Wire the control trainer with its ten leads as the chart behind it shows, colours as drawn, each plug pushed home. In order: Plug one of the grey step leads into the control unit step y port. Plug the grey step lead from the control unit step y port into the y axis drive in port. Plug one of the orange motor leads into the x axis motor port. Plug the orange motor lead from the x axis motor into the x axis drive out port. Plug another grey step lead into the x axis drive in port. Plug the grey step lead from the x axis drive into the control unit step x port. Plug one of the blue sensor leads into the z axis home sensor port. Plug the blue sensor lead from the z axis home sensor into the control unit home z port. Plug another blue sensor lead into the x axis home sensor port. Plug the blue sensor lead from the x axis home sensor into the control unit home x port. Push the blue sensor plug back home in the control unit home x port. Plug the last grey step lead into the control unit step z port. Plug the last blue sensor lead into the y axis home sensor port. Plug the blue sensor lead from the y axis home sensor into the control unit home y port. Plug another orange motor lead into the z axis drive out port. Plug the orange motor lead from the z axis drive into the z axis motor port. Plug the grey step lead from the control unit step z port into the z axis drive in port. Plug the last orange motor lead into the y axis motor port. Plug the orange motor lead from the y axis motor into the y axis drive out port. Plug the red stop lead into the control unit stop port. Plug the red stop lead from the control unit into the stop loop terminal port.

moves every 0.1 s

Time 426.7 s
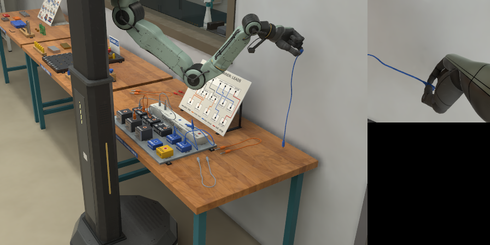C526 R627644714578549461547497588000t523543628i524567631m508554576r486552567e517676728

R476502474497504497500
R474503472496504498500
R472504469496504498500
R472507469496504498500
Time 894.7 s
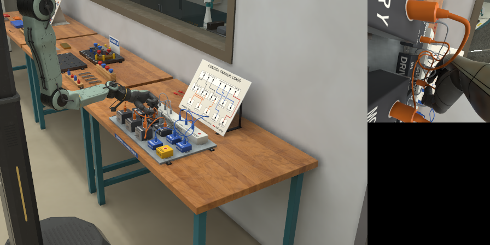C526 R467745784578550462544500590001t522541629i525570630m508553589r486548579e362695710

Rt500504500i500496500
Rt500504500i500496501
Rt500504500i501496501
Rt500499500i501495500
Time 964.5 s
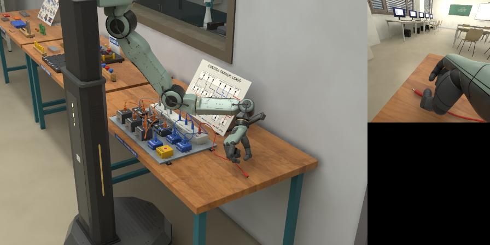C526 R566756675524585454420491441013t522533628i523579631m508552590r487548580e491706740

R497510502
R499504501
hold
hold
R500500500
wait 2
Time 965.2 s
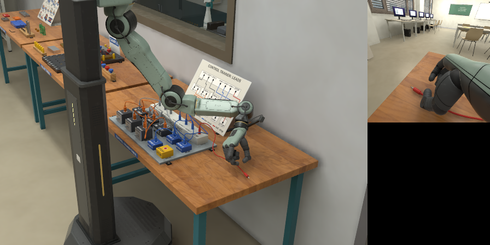C526 R566758675525585454420491441013t522533628i523579631m508552590r487548580e490707740

R502503498t500501500i500498500
R504506495500499499500i500498499
R506510491t500504499i500496498m500500497r500500498
R508514489t501500500i500499500m501500500r500501500
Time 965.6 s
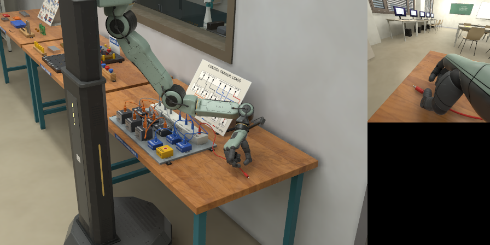C526 R568761673525585454420492440010t522535628i523577630m508552589r487548579e492705739

R508515490500499500500t500501500i500498500m500500499r500500499
R507514492t500499501i500501501m500500502r500500501
R504512496
R501509498
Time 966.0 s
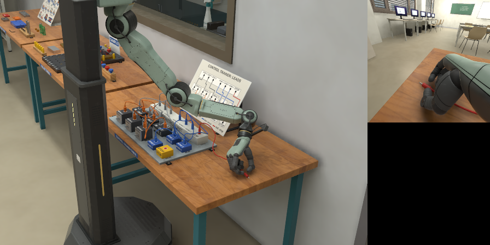C526 R571767670526585454421491440010t522535629i524577630m508552589r487548579e497701737

R500507500
R500504500t500501500
R500504500
hold
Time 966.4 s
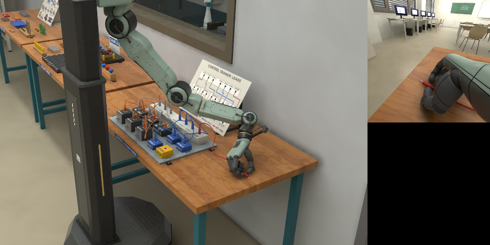C526 R571768670526585454421492440009t523537628i524577631m508552590r487548579e498700737

Rt499499501
hold
Rt499500501i500498500
Rt499503501i500495500
hold
Rt499503501i500495500
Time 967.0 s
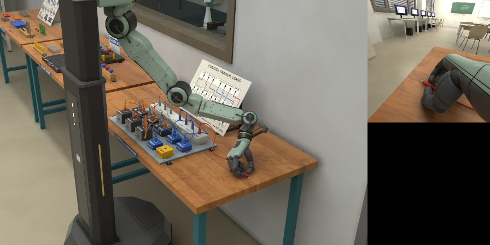C526 R571768670526585454421492440004t523539628i524573631m508552590r487548579e498700737

Ri501495500
Ri501495500
Rt499502500i501495500
Rt499503500i501495500
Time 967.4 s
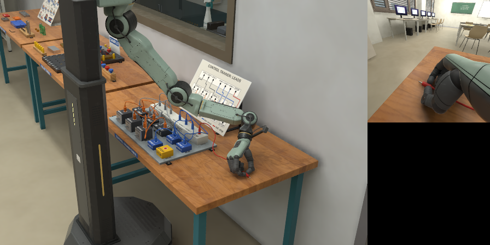C526 R571769670526585454421492440000t523540628i525567631m508552590r487548579e498700737

Rt499500500i500499499
Rt499502499i500498498m500500497r500500498
Rm500499496r500500496
Rt499503499i500496498
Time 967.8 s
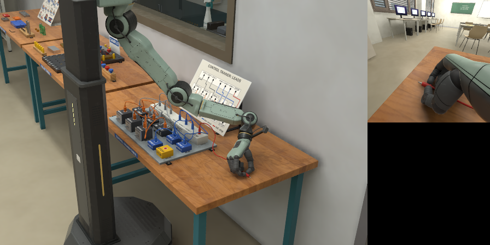C526 R571769669526585454421492440000t523541628i525567630m508552587r487549577e498700737

Rm500500496r500500496
Rm500500496r500500497
Rt499503500m500500496r500500497
Rt500504499i501496498m500500496r500501497
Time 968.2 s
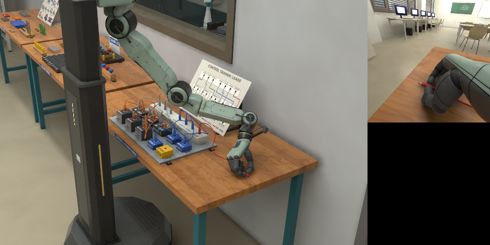C526 R571769669526585454421492440000t523541628i525566630m508552582r487549573e498700737

R499500500t500508497i502493496
R499499500t500510496i502490495m500501497r500501498
R499496500t500509497i501491495m500501497r500501498
R499493500t501505498i501494497r500501497
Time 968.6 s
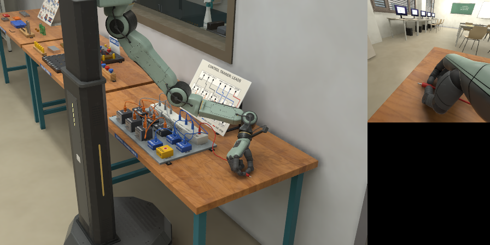C526 R571768669526585454421492440000t522542628i525566631m508553578r487550570e498701737

R500491500t501504499i501495498m500501498
R500491500r500501498
R500490500m500501499
R499490500
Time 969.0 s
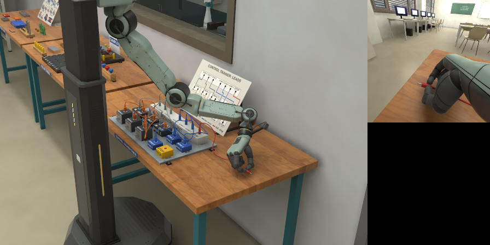C526 R571764669526585454421492440000t522541628i525566631m508554576r487551567e496702737

R499492500
R500494500
hold
hold
hold
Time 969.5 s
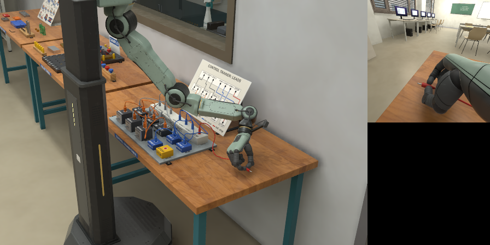C526 R571761669526585454421492440000t522541628i525566631m508554576r487551567e496702737

R500496500500499500500t502507497i501494496
R500492501501498500500
R500489502502495501500t502508497i502492496
R500486503503492502500
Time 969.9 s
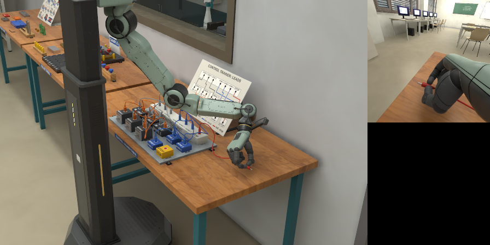C526 R571758670527586457423492436000t523542628i525566631m508554576r487551567e493704738

R500485504504489502500
R501484504505486502500
R500486505505485503500t501509496i500491495
R500488505505484503500t501508496i500492495
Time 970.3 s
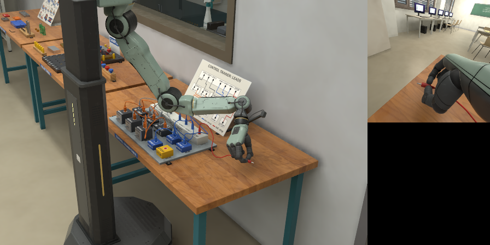C526 R571752672531590469438494422000t523542629i525566631m508554576r487551567e486709738

R501491506506484503500
R500492506506484503500t502508497
R500492505506484503500
R501493505506483503500
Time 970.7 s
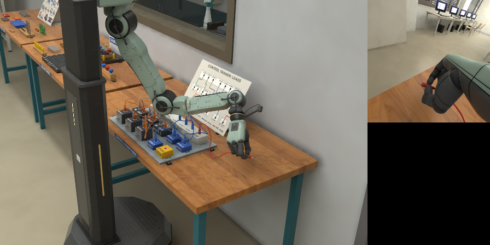C526 R571748676532594485459500409000t523542629i525566631m508554576r487551567e481712738

R501494505506483503500
R500495505506484503500
R501494505506484503500
R501495505506484503500
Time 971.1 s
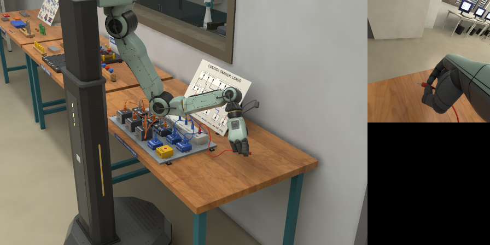C526 R572746679529596502483507402000t523542629i525566631m508554576r487551567e478713736

R501496505506484503500t502509496
R501496504506485502500t502508496
R501497503505487502500
R501497503504489502500
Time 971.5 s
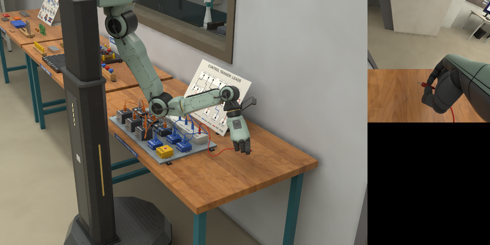C526 R572744681523596516506515401000t523542629i525566631m508554576r487551567e477713734

R500498502503493501500
R500499501502496501500
hold
hold
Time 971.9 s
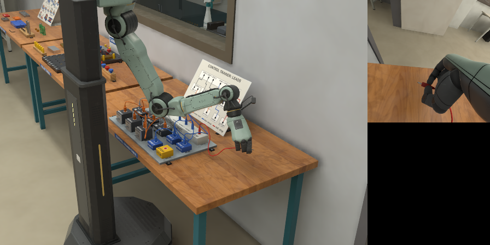C526 R572744682520596520513518402000t523542629i525566631m508554576r487551567e478713733

hold
B497500500
B489500500
B477500500
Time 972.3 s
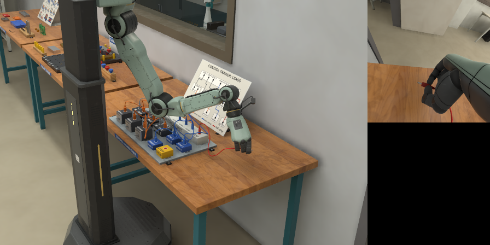C526 R571744681520596520513518402000t523542629i525566631m508554576r487551567e476713731

B465500501
R497498499501500499500 B455500501
B449500501
B446500501
